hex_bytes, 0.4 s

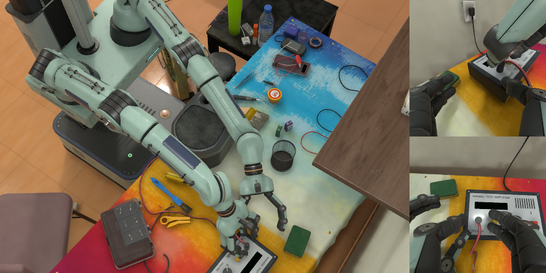R 63 1538 425, 34 89 -29, -65 0 -76, 43, tips 0 -33 177, 15 32 178, -15 32 178. L 117 1581 484, 13 48 -87, -99 -1 -15, 100, tips 0 62 176, 15 -60 178, -15 -60 178. Camera 2341, -4 89 46, 100 4 0

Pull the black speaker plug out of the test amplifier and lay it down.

79E8038DA800800800CB08008117FE8007F47FF8007F47FF800801801800800800575800800800800800800800800800
